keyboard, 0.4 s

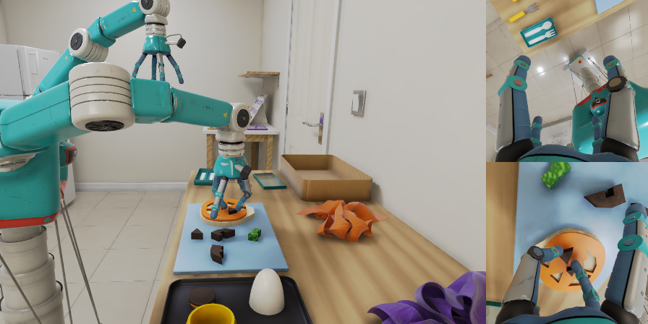R -22 284 718, 1 100 -1, -93 1 37, 21, tips 0 -17 123, 94 0 110, 0 17 124, -93 0 111. L -265 -12 1005, 0 100 0, 43 0 -91, 126, tips 0 73 123, 73 0 123, 0 -73 123, -73 0 123. Base. Camera 332, 1 24 97, 100 -2 0

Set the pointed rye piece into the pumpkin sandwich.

R> a5 r21 s44 e22 index 1 0 -1 ring 0 0 1
